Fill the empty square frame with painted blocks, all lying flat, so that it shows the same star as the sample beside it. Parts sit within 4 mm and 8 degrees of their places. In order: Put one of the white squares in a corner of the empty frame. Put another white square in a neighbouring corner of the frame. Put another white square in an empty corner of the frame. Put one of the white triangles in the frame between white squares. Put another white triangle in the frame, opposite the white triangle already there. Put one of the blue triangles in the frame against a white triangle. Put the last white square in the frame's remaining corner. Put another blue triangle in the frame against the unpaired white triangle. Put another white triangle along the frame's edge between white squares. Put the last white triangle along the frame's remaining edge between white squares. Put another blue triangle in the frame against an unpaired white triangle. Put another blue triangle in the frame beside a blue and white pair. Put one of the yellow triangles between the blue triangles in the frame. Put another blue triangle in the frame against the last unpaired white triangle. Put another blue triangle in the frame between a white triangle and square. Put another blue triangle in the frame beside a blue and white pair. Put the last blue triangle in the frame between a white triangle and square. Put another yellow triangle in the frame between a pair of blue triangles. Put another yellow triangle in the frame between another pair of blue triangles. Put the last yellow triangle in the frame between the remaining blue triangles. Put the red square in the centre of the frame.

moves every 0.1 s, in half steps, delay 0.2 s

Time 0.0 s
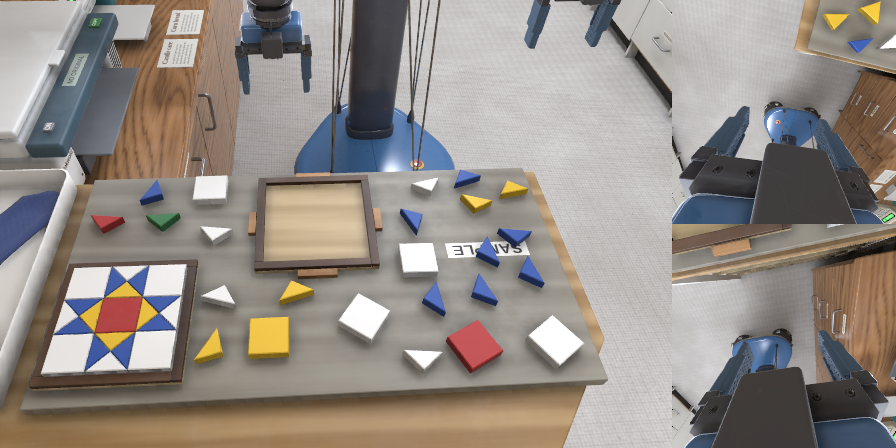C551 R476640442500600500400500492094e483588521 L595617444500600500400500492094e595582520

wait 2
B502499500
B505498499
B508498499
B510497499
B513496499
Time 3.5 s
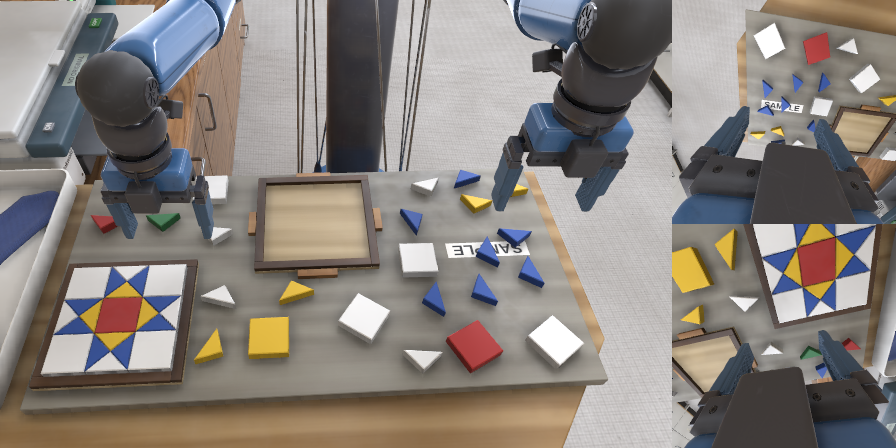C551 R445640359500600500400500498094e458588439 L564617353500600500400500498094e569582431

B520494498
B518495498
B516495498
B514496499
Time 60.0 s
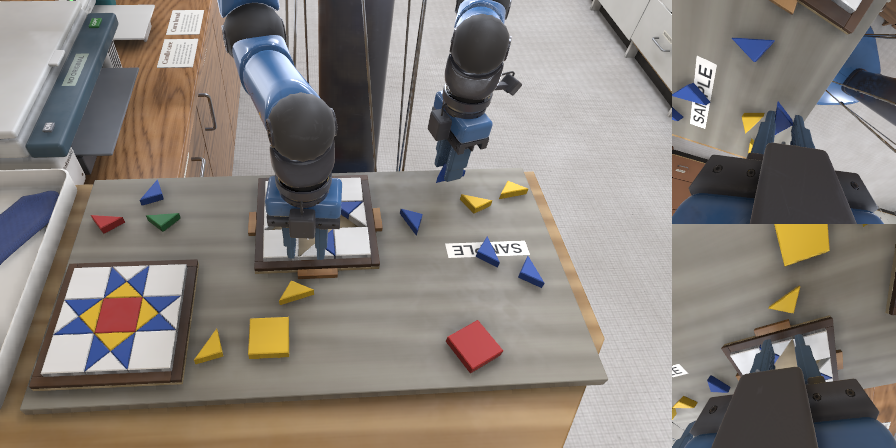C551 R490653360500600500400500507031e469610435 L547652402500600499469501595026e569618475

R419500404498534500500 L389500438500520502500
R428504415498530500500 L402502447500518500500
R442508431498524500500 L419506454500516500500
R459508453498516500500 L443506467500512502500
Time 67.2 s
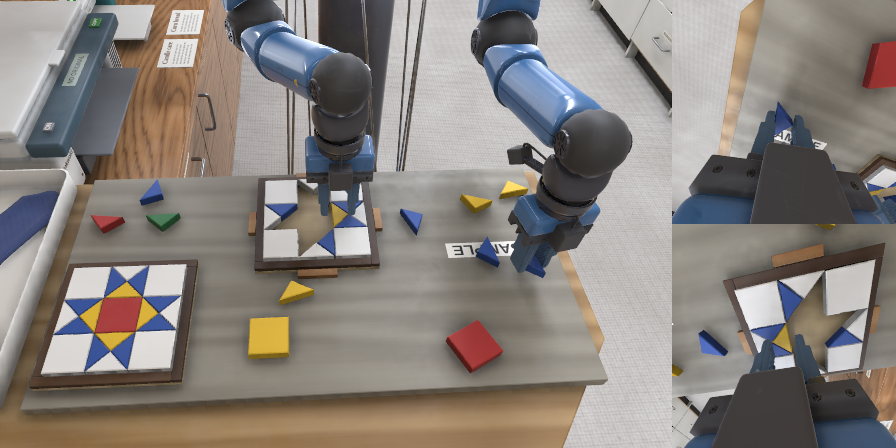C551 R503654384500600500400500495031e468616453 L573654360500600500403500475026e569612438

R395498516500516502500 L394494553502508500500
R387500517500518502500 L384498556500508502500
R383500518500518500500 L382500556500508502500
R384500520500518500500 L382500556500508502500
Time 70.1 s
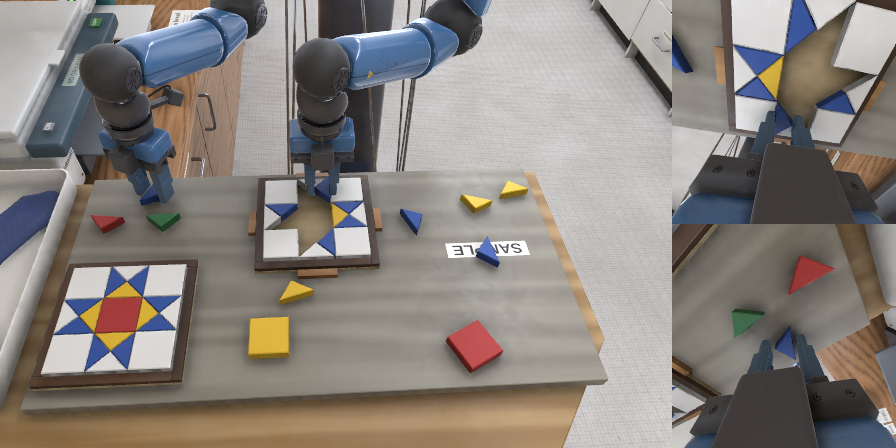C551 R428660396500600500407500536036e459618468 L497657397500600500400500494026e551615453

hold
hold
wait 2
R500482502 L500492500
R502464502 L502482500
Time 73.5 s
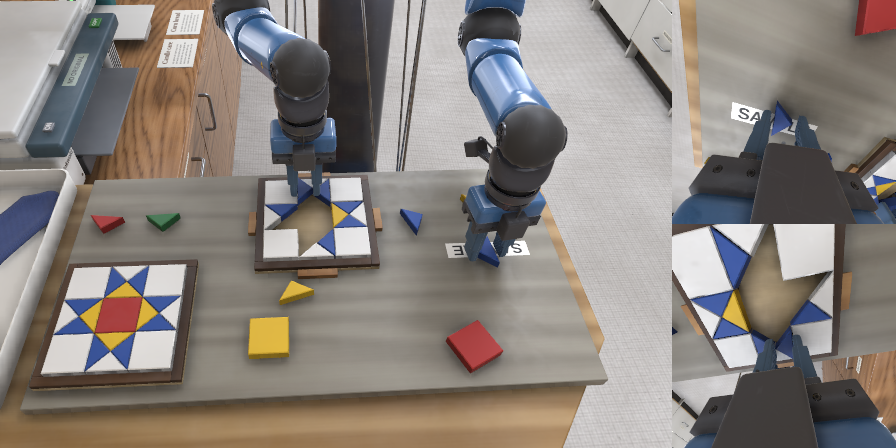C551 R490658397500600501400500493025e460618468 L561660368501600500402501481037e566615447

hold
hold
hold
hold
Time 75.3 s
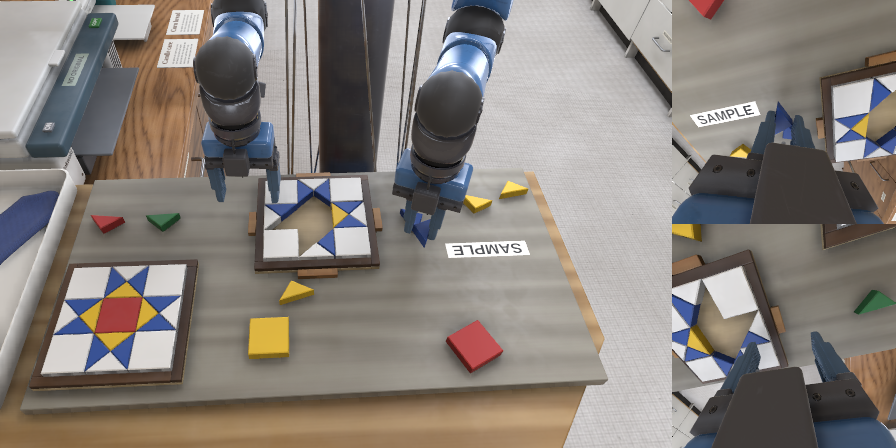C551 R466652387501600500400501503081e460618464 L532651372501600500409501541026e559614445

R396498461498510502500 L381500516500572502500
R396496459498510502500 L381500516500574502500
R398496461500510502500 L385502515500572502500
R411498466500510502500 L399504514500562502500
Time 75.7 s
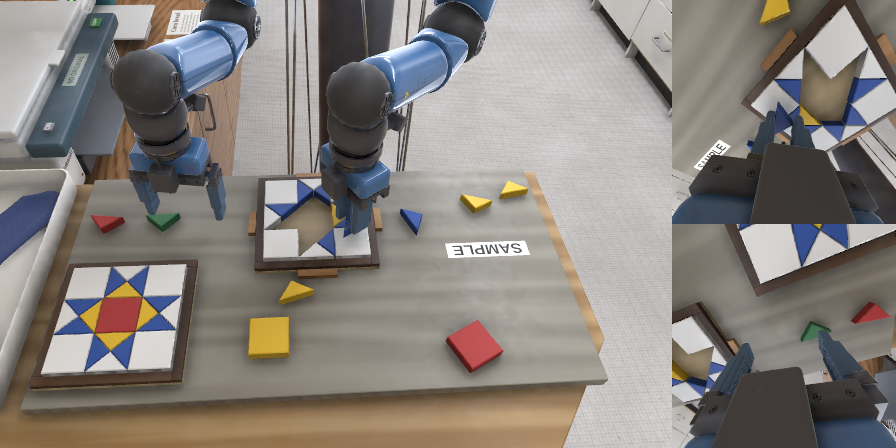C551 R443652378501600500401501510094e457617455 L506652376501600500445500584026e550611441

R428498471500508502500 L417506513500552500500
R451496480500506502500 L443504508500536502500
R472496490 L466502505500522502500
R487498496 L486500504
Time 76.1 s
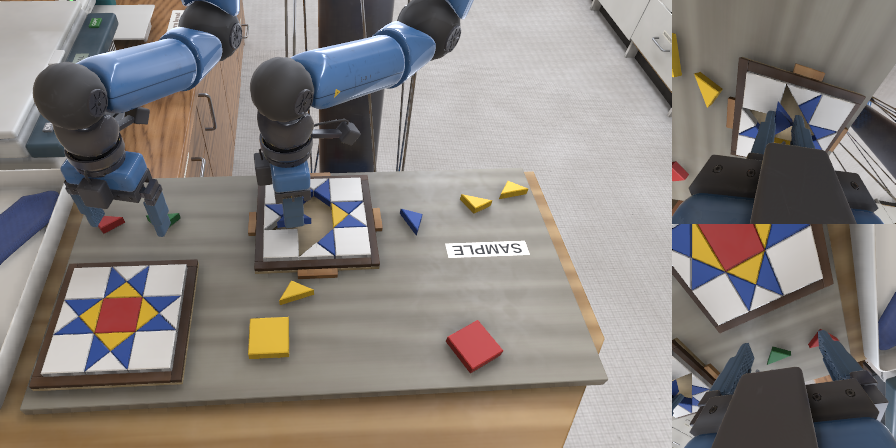C551 R425651371500600501401500517094e451614445 L485653379501600500487500599026e539607437

R498500498498500500500 L498500502500502500500
hold
hold
hold
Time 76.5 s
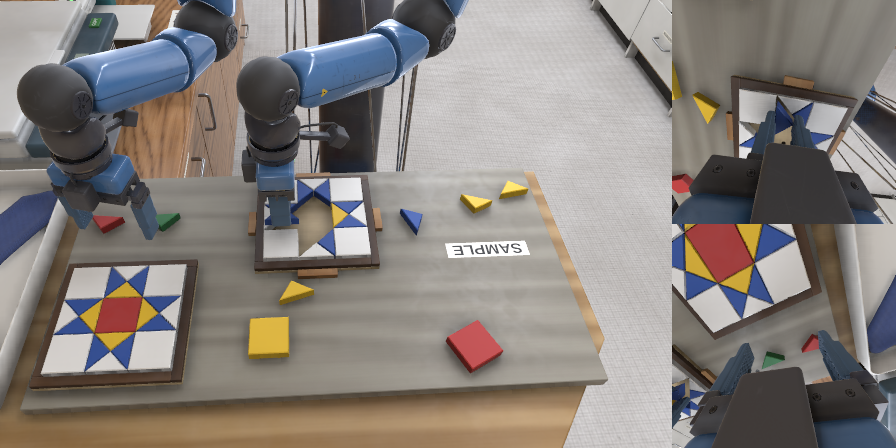C551 R422651370500600500402500518094e449613443 L482653380500600500494500600026e536606437

L498506498
L498512498
L500514500
L500514500
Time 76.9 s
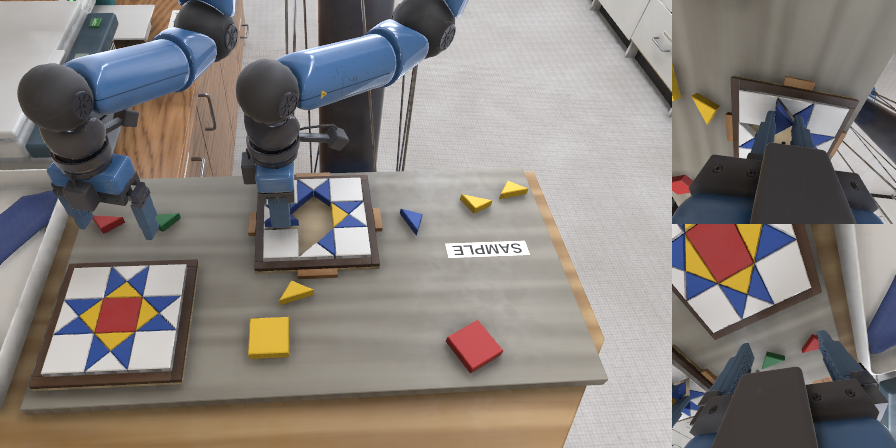C551 R422651370500600500402500518094e450613443 L482654379500600500493500600026e536606436

L500512500
L500508500500500500510
L500504500500500500506
hold
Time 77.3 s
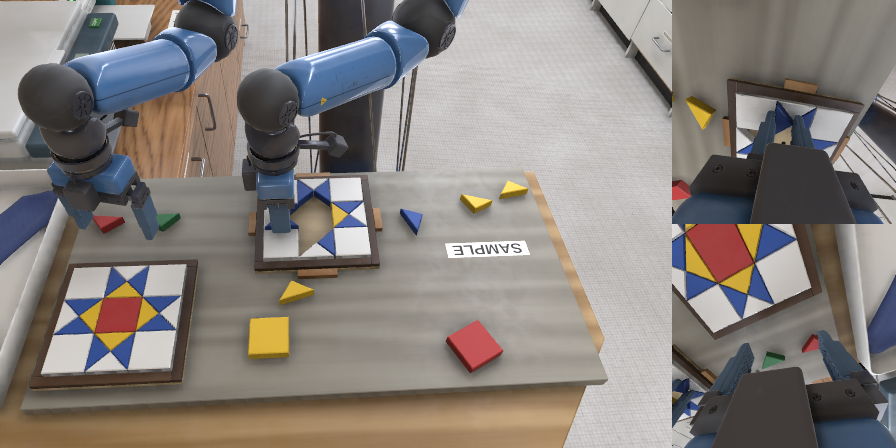C551 R422651370500600500402500518094e450613443 L481657379500600500493500600026e536606437

hold
L500500500
hold
hold
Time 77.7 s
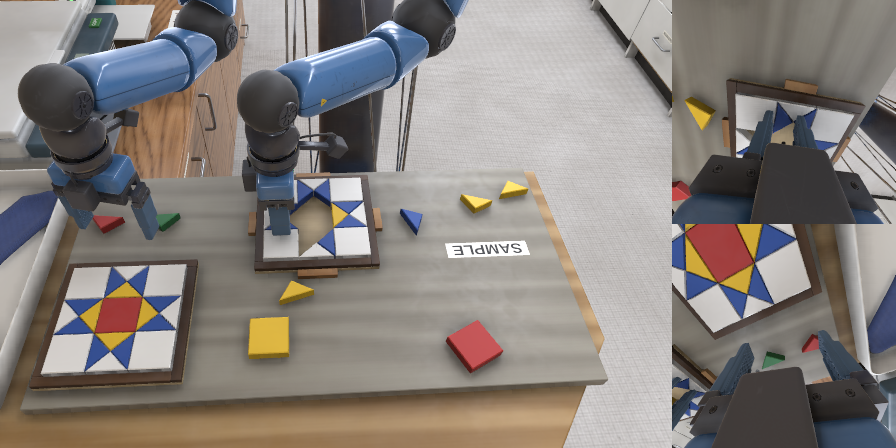C551 R422651371500600500402500518094e450613443 L481657379500600500493500600032e536606437

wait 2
L500492500
R502498502500500500460 L502482500
R514500502500498500460 L512480502
R535500503500494500460 L529484508500498500505
R566502509500490500500 L556490515500496500500
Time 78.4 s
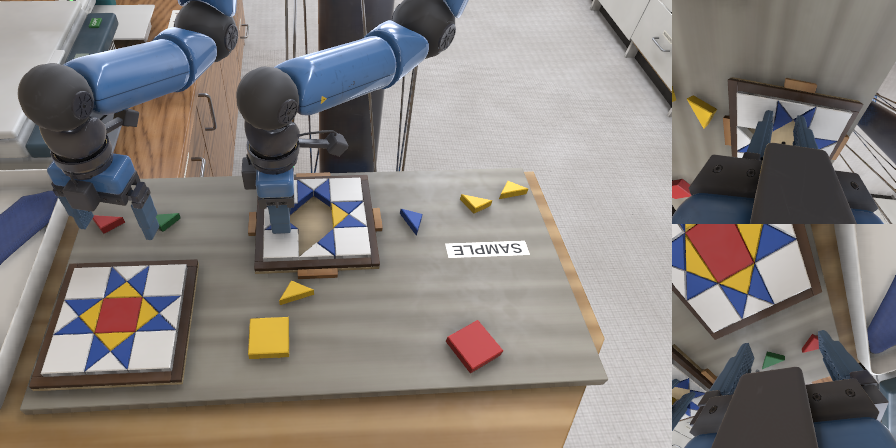C551 R422651371500600500402500518094e450613443 L482656379500600500493500600032e536606436

R597502513500486500460 L582494521500496500500
R617502515500482500465 L600498525500494500500
R625502516500480500500 L609500528500494500500
R627504517500478500500 L609500528500494500500
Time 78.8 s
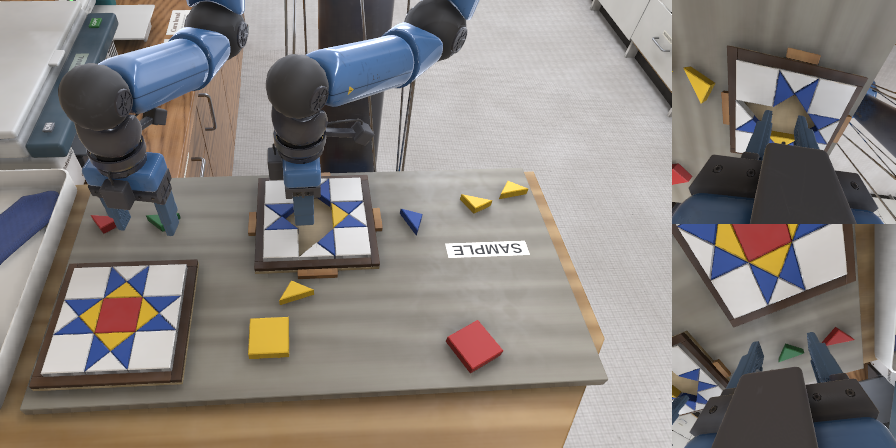C551 R436652372500600500401500510057e454615447 L493653382500600500491500600037e544610442

R627506517502478498500 L609500528500494500500
R627506515502480498500 L608500526500494498500
R627506515500480498500 L608502526502494498500
R629504517500480498500 L609502528502494500500
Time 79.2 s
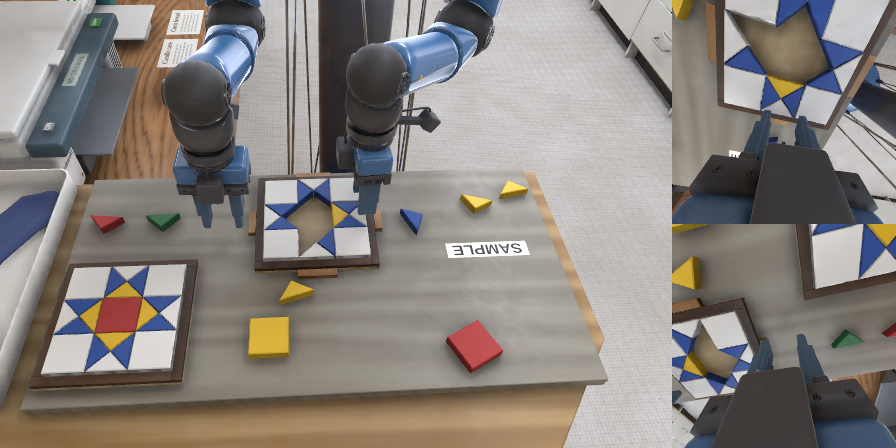C551 R464653376499600500400499494036e460616452 L517653388499600500486500599037e558616453

R629504517500478498500 L611500528500494500500
R629504515500478498500 L611500528500494498500
R629504515500480498500 L608502526500492498500
R629504515502480498500 L608504526500492498500
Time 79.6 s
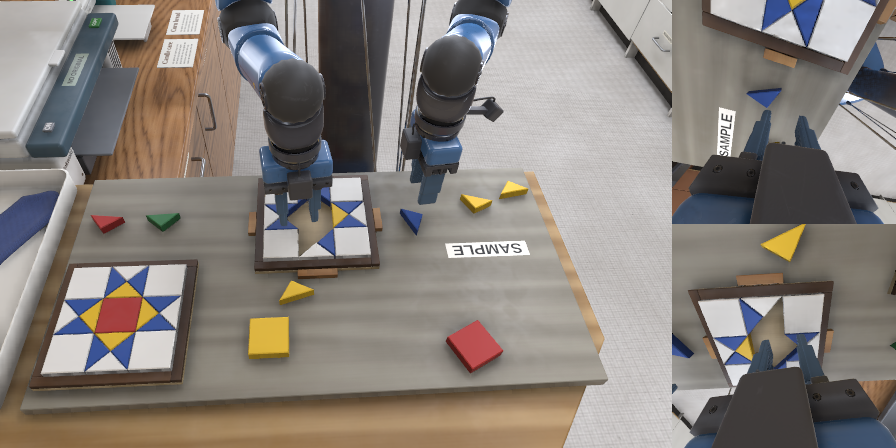C551 R492654379499600500402499479036e466616452 L541653394499600500482500598037e566618466

R625502514502480498500 L606506526500494498500
R610502511500482498500 L596508521500496498500
R592502510500484498500 L579510518500496498500
R566502507500490498500 L554508513
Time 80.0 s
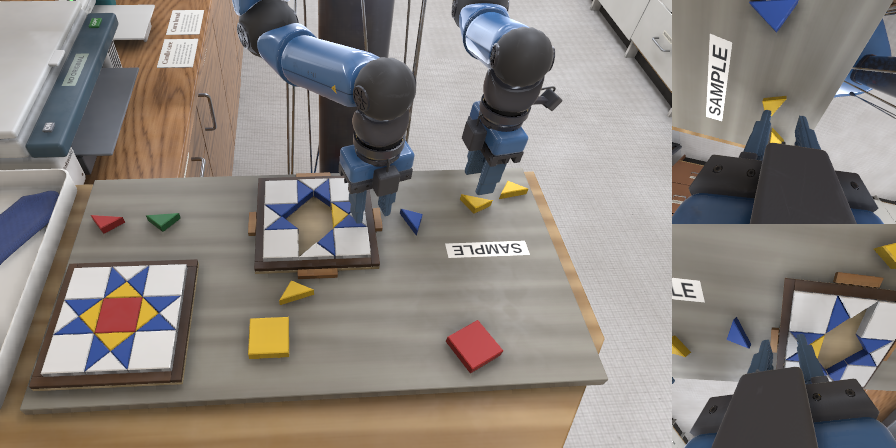C551 R520655383499600500407500464036e476613446 L565653400499600500477500597037e568618476

R539500505500494498500 L533504508502498498500
R516500502 L514502502
hold
R500498498500500500500
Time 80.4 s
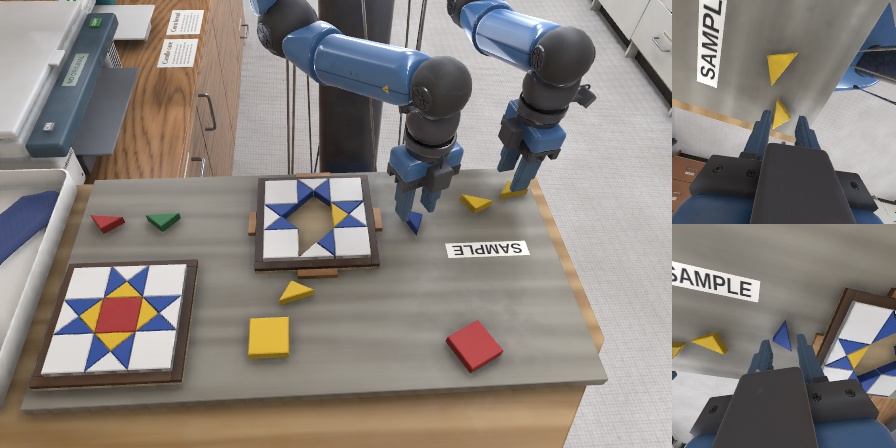C551 R535655384500600500410500456036e483611443 L578655403499600500475500597037e566617479

hold
hold
hold
R500508502
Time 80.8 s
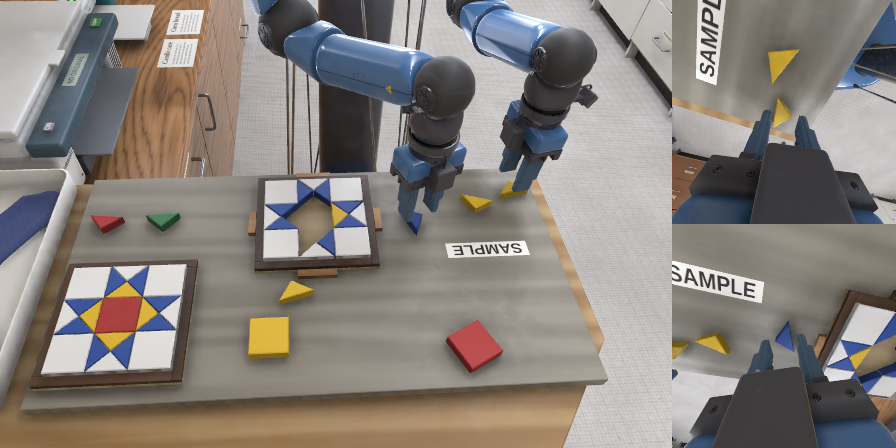C551 R536655384500600500410500456036e483611443 L578655403500600500474500597037e566617478

R498516502
R498520502
R500520500
R500516500
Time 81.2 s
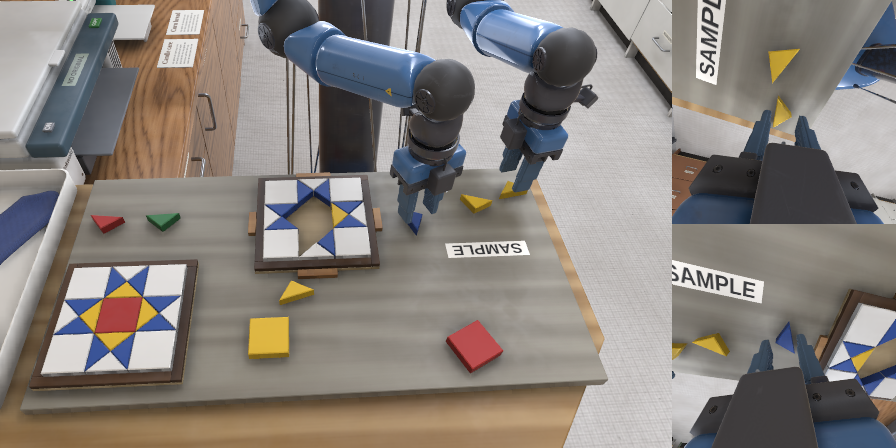C551 R536657384500600500410500456036e483611443 L578655403500600500474500597037e566617478

R500510500
hold
hold
R500500500500500500486
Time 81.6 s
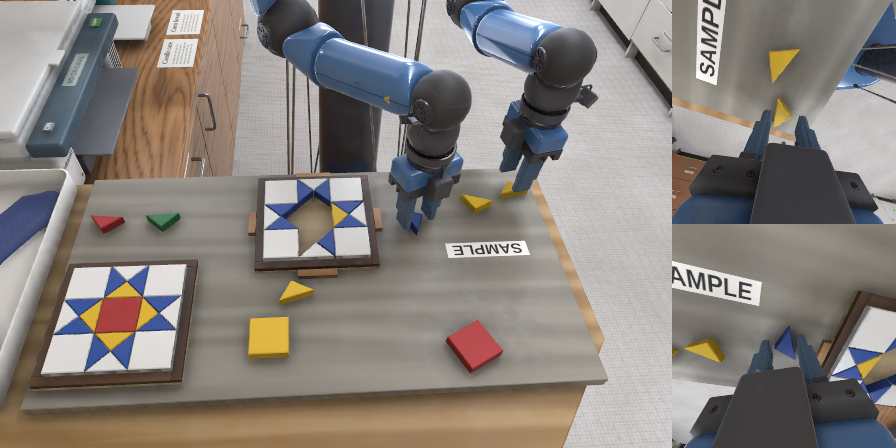C551 R535660384500600500410500456036e483611444 L578655403500600500474500597037e566617478

hold
hold
R500498500
hold
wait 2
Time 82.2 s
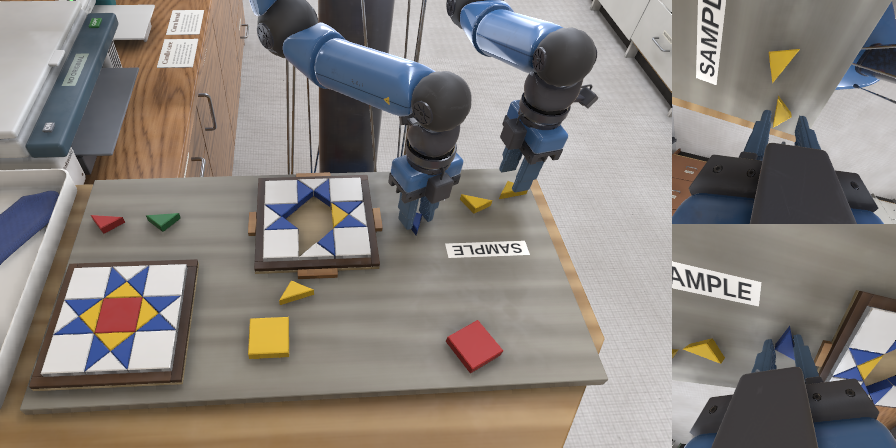C551 R536661384500600500410500456025e483611444 L578655403500600500474500597037e566617478

hold
R500482502
R498466500
R489462495500502500500
R475468491500506500500
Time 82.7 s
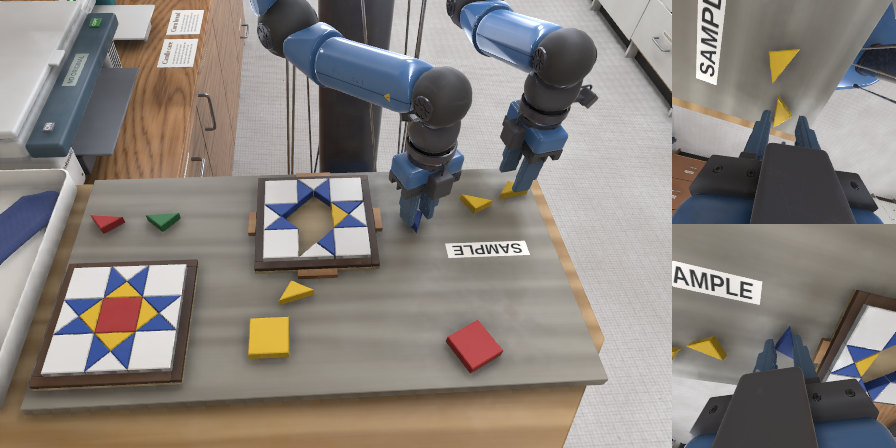C551 R535658385500600500410500456025e483611444 L578655403500600500474500597037e566617478

R450478485500514500500
R426488476500520500500
R411496470500522500500
R405498466500524500500
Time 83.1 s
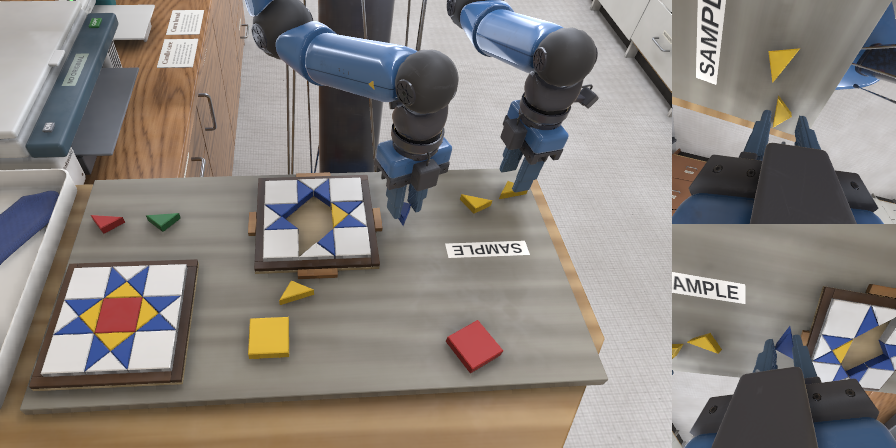C551 R527652382500600500407500462025e481611443 L578655403500600500474500597037e566617478

R401500469500526502500
R405500468500526502500
R418504473500522502500
R432506477500518502500
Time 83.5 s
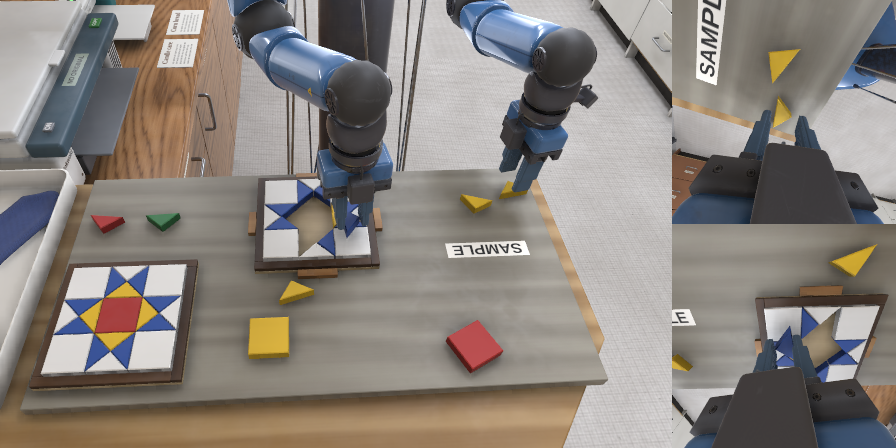C551 R509652375501600500402501478025e473613444 L578655403500600500474500597037e566617478

R451506484500512500500
R470506490500508500500
R487502496
hold
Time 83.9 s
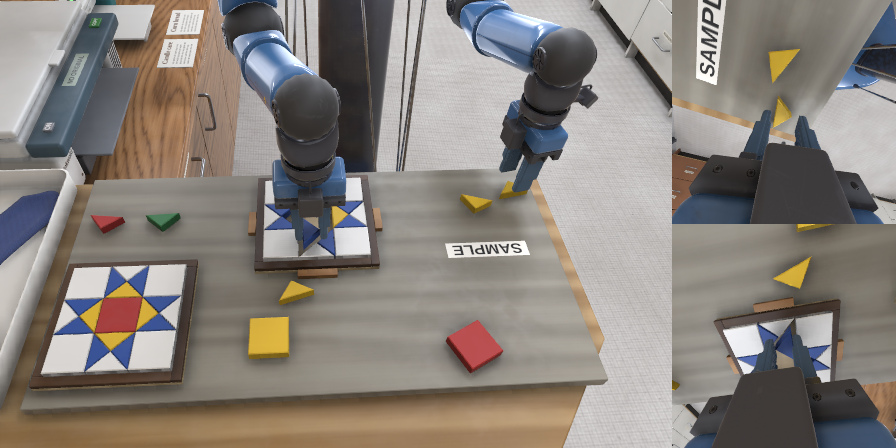C551 R493653370501600500400501492025e468614444 L578655403500600500474500597037e566617478

hold
R500500500
hold
hold
hold
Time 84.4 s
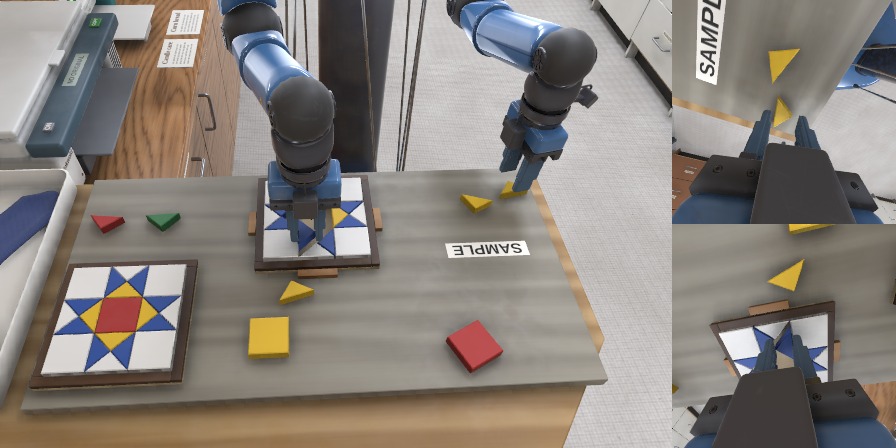C551 R492653370500600500400500494025e468614443 L578655403500600500474500597037e566617478

R502506500 L502506500
R502512500 L502514500
R500516500 L500520500
R500516500498500500500 L500522500
R500512500 L500516500
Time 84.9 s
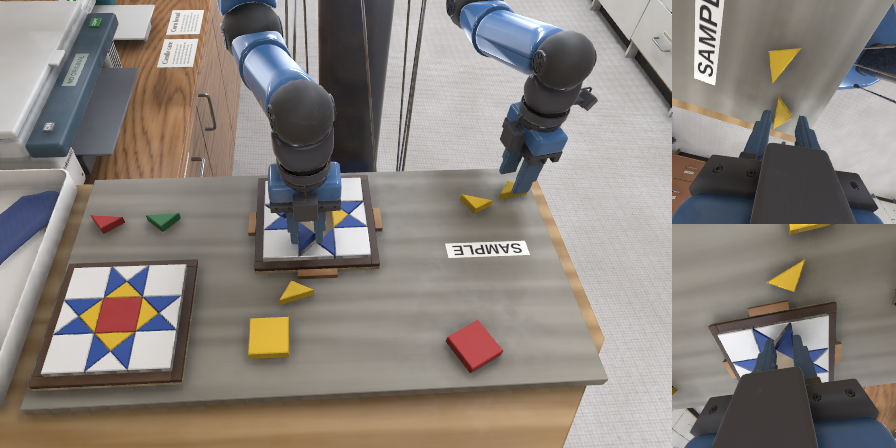C551 R492655370500600500400500494025e468614444 L578657403500600500474500597037e566617479

R500508500 L500508500498502500500
hold
L500502502500500500500
hold
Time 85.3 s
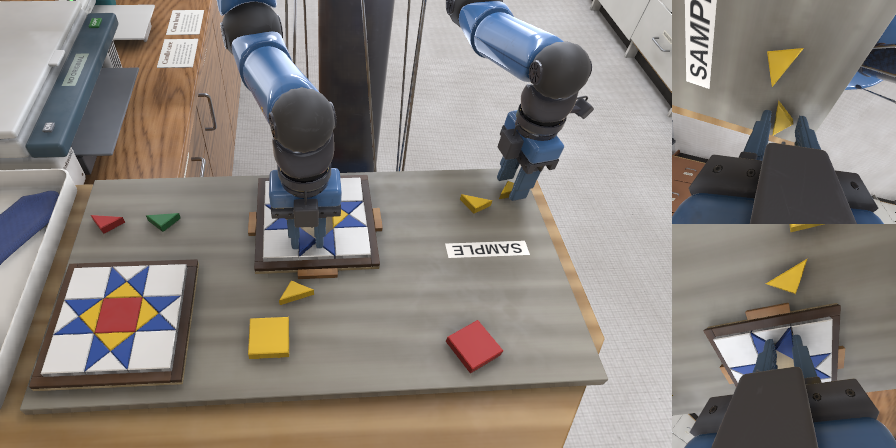C551 R492657370500600500400500494025e468614444 L578660402500600500475500597037e566617480

R500500500500500500510 L500500500500500500486
R500500500500500500506
hold
hold
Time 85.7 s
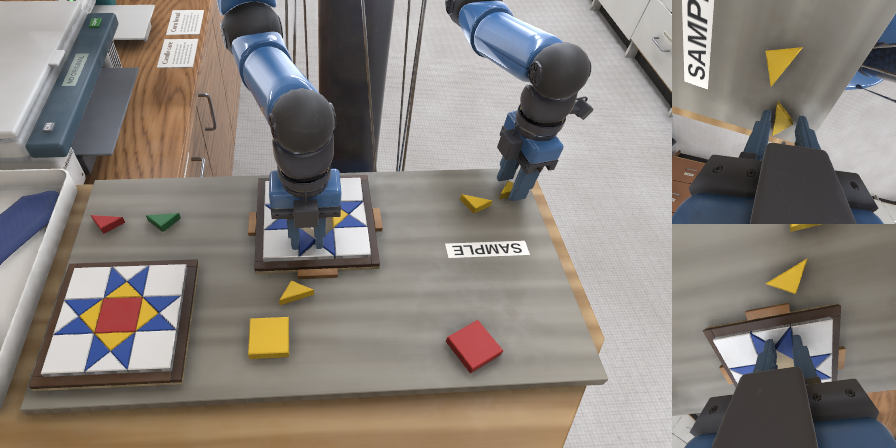C551 R492658370500600500400500494025e468614444 L578661403500600500475500597037e566617480

hold
hold
hold
hold
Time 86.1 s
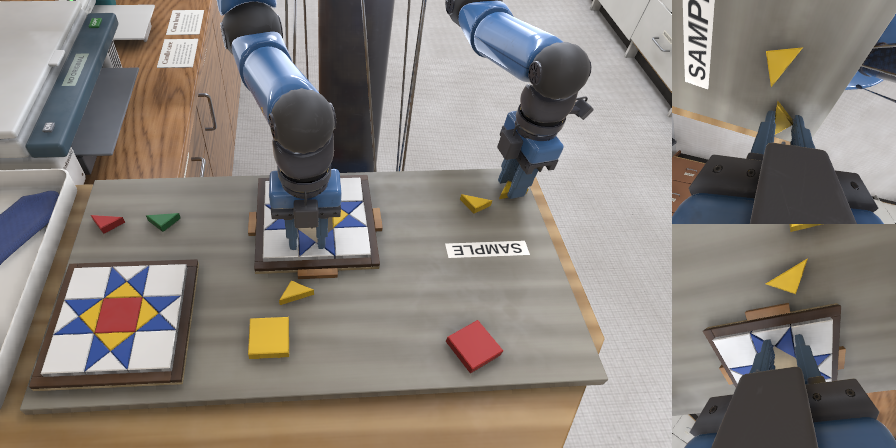C551 R492658370500600500400500494031e468614444 L578661402500600500475500597026e566617480

R500490500 L500482500
R498482500 L496466501
R488480502500502500500 L484462498
R472482502500504500540 L467468496500502500500
R446488501500506500540 L436478492500504500500
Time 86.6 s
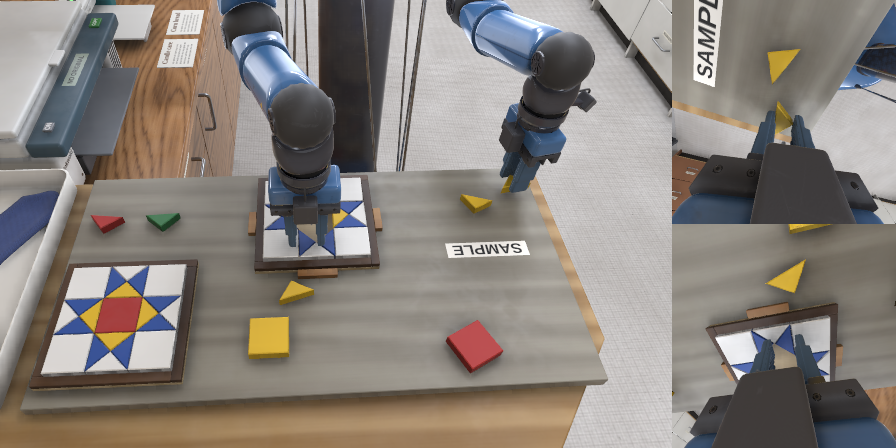C551 R492655370500600500400500494031e468614444 L578656403500600500475500597026e566617479

R421492500500508500540 L406488488498506500500
R405494501502508500540 L385494487498508500500
R397496500500510500540 L375498486500508500500
R395498500500510502530 L373500485500508502500
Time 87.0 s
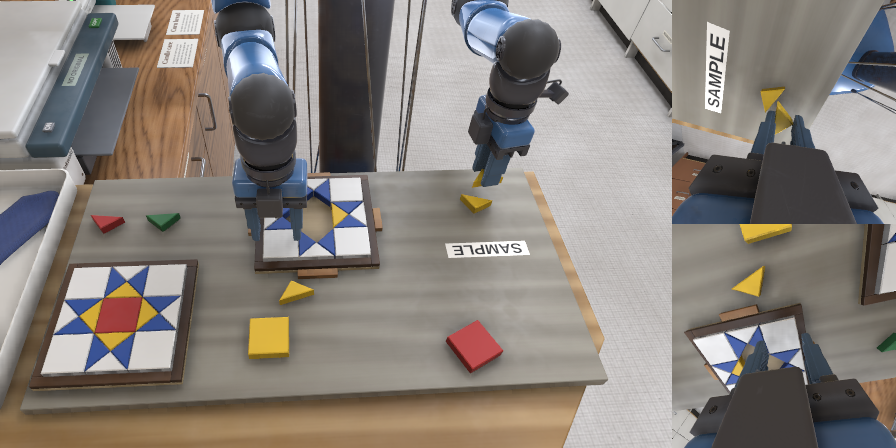C551 R481653370500600500400500498049e465615446 L565652401500600499478501598026e568618477

R395498502500510502500 L373500485500508502500
R395496502500512502500 L373500485500508502500
R395496502500512502500 L373500487502508502500
R393496500500510500500 L373500487502508502500
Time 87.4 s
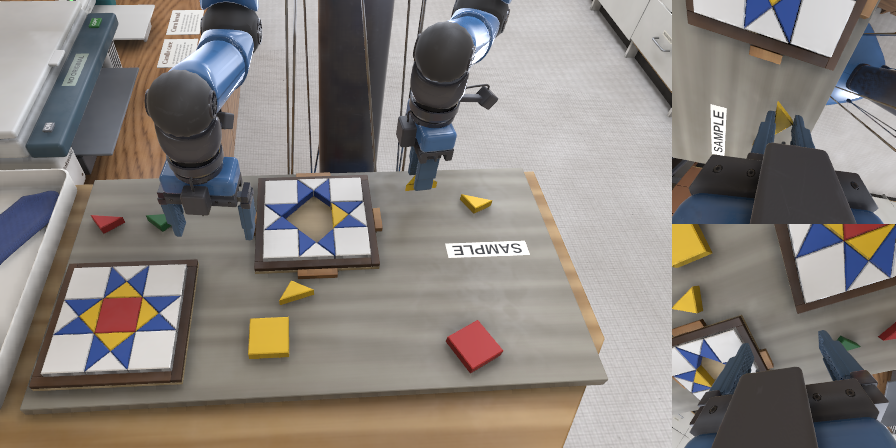C551 R455652370500600500400500506094e459615447 L534652397501600499485501599026e567618468

R395498502500510500500 L375502484502508502500
R409498502500508502500 L389504487500508502500
R425496500500508502500 L408504490500506502500
R450498501 L436504492
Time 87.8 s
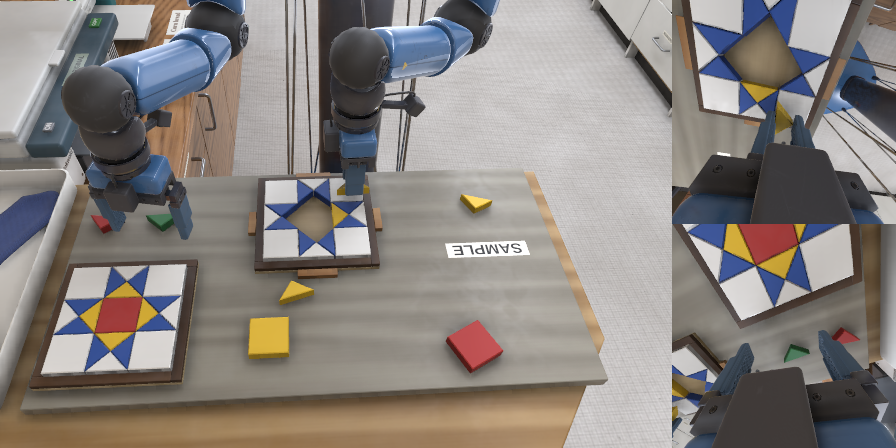C551 R432651371501600500401501515094e453614445 L506652394501600500491500600026e556616455

R472498500500502502500 L463504495500502502500
R488498500500502502500 L484502498
hold
hold
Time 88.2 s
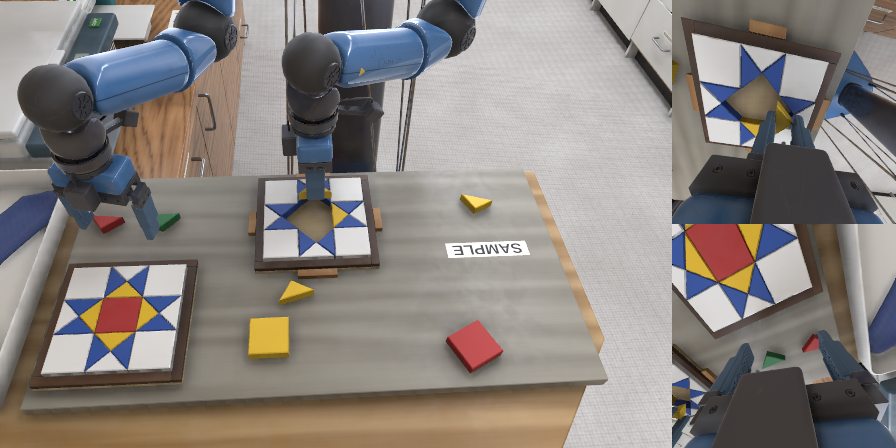C551 R422651371500600500402500518094e450613443 L494653393500600500493500600026e548613449

hold
hold
L502506500
L502512500
L500516500
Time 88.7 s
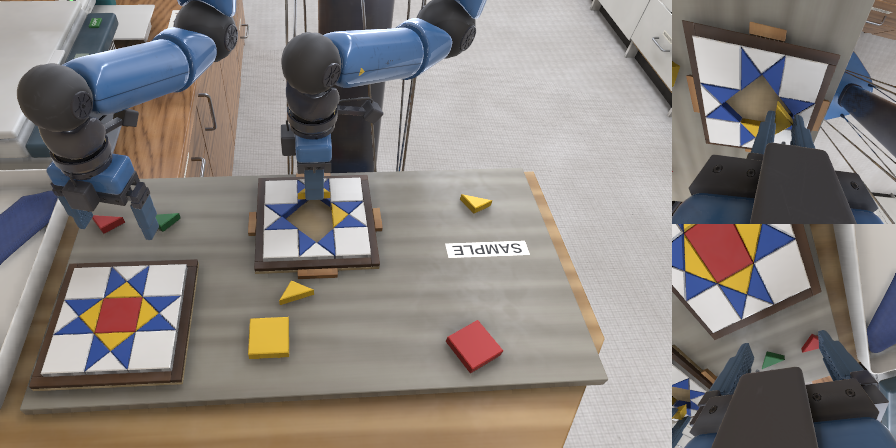C551 R422651371500600500402500518094e449613443 L494653393500600500493500600026e548613449

L500516500
L500512502
L500508502498500500506
hold
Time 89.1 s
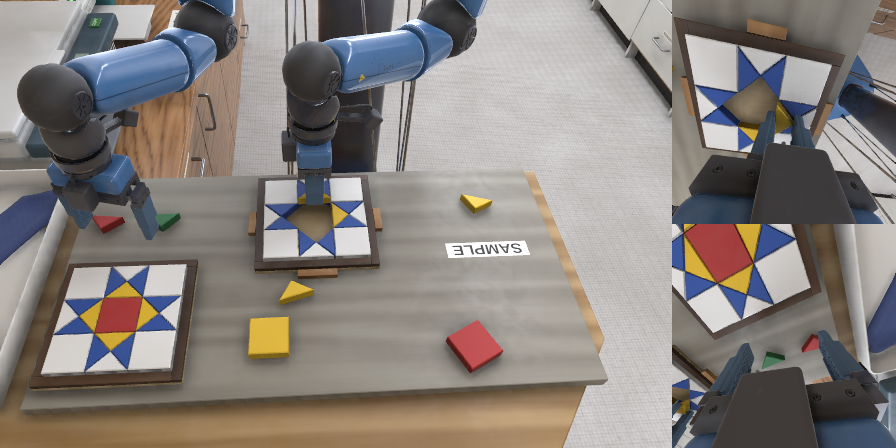C551 R422651370500600500402500518094e449613443 L494656393500600500493500600026e548613449

hold
hold
hold
hold
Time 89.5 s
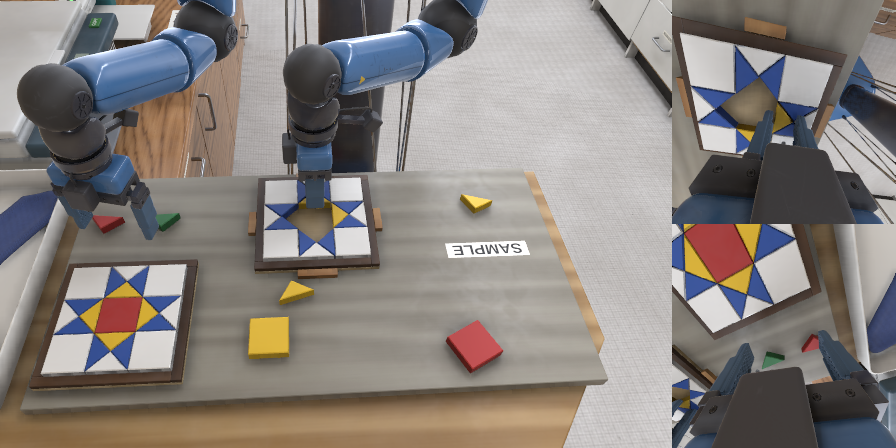C551 R422651371500600500402500518094e449613443 L494657393500600500493500600032e549614450

L500490500
L502482500
L514482500500502500500
L532484500502506500505
L563488500500508500500
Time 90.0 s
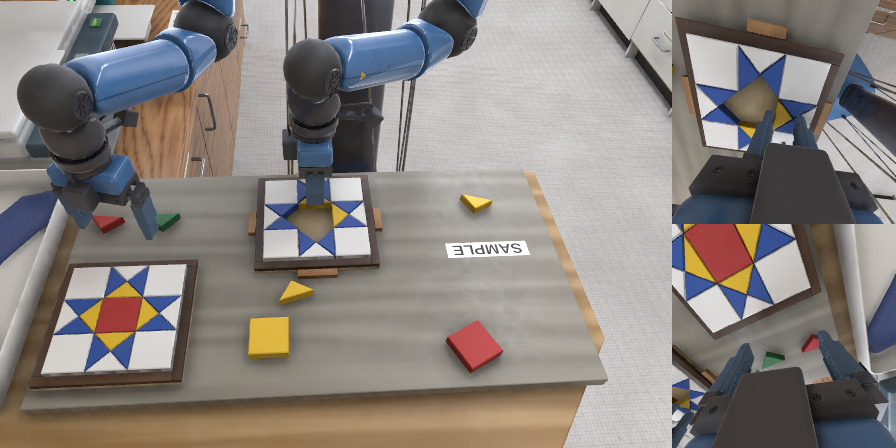C551 R422651370500600500402500518094e449613443 L495655393500600500494500600032e548614450

L591494500500512500500
L609498500500516500500
L617500500500516500500
L621500500500516498500
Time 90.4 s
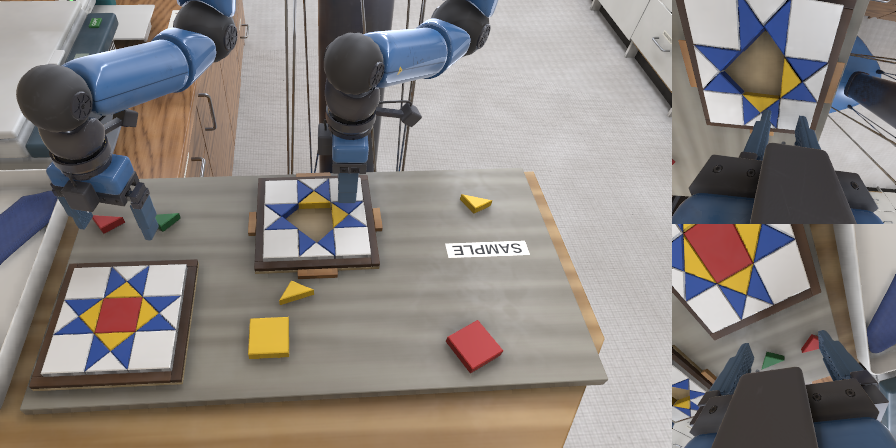C551 R422651370500600500402500518094e449613443 L510653393499600500501500600037e555616454

L623500500500518498500
L623502500500518498500
L619504498500516498500
L605506498500514498500
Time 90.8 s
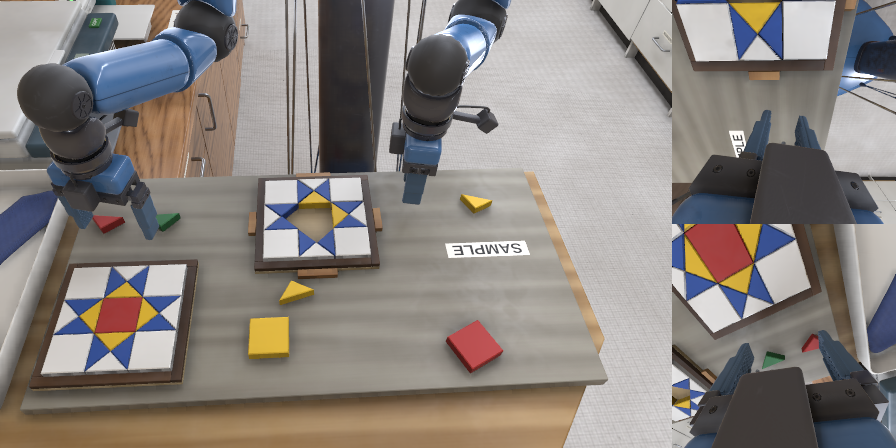C551 R422651371500600500402500518094e449613443 L537653393499600500514500599037e564618463

L587510498500512498500
L560508498500508498500
L536506499500504498500
L516504500500502498500
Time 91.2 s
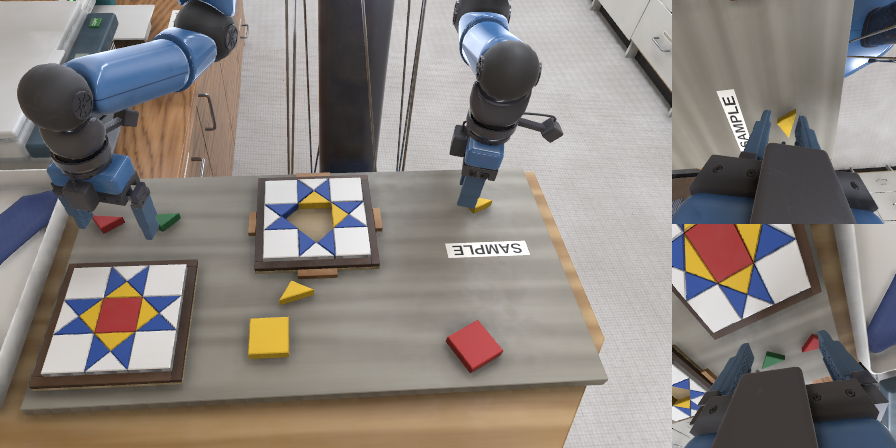C551 R422651371500600500402500518094e449613443 L558654392499600500524500597037e567618468

hold
hold
hold
hold
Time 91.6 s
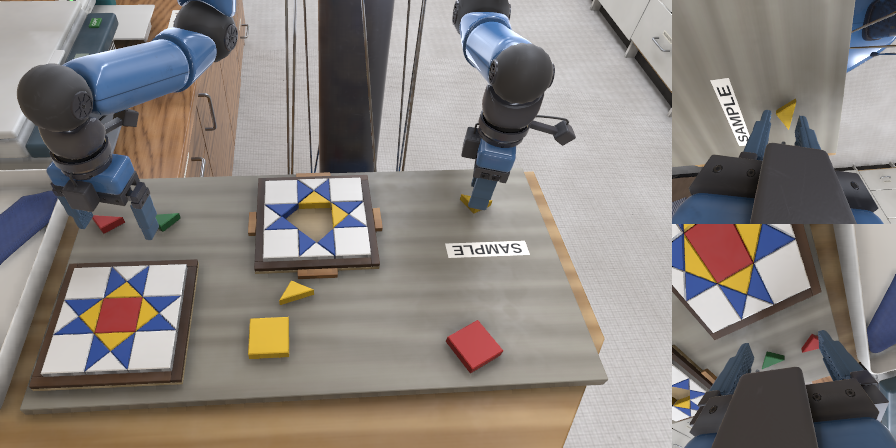C551 R422651370500600500402500518094e449613443 L561655392500600500526500597037e567618469

L502506500
L502514502500502500500
L500520502
L500522500
L500516500
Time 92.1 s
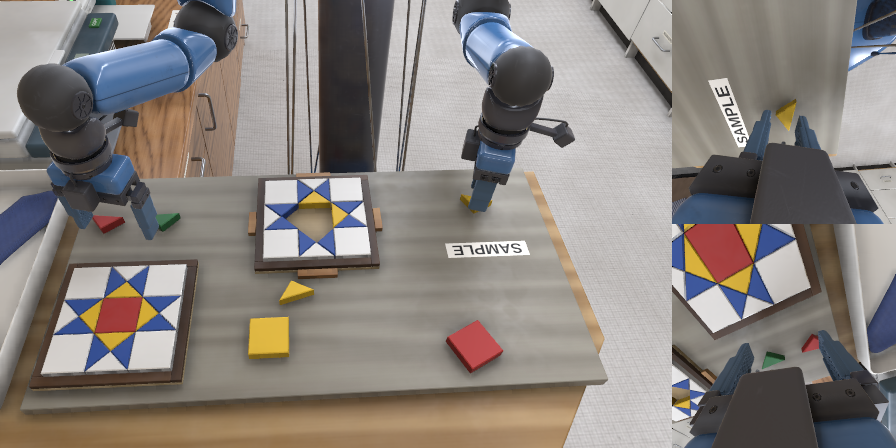C551 R422651370500600500402500518094e449613443 L562657393500600500526500597037e567618470

L500508500
L500504500
hold
hold
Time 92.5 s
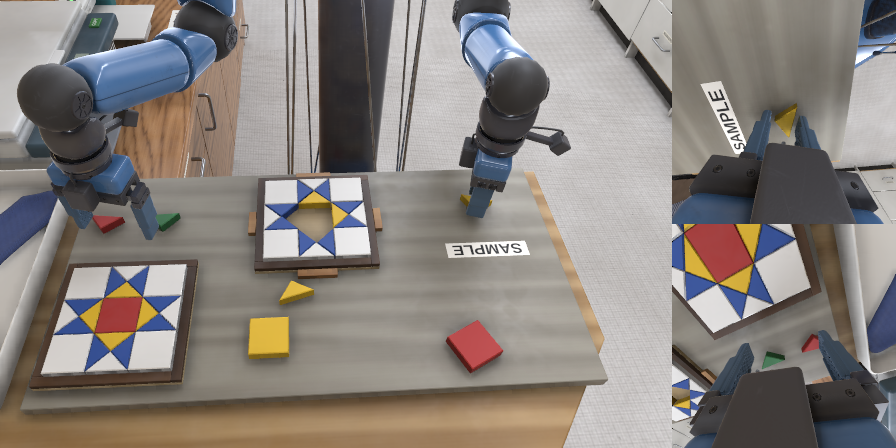C551 R422651370500600500402500518094e449613443 L562660393500600500526500596037e567618471

L500498500500500500486
hold
hold
hold
hold
